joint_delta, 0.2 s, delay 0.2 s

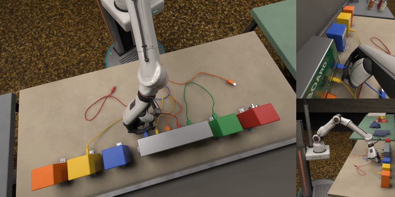R joints 23 42 84 -52 43 124, 735 -369 845, 54 1 -84, -40 -87 -28, 0, tips 23 56 155, 27 75 155, 10 64 89, -14 60 79, -31 59 72. Torso joints 479. Base. Camera 815 -380 1510, -29 16 -94, 60 80 -4

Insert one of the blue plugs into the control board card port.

R501497502501498497510t502486502i498517502m500499510r500498509l501496511 B500500500
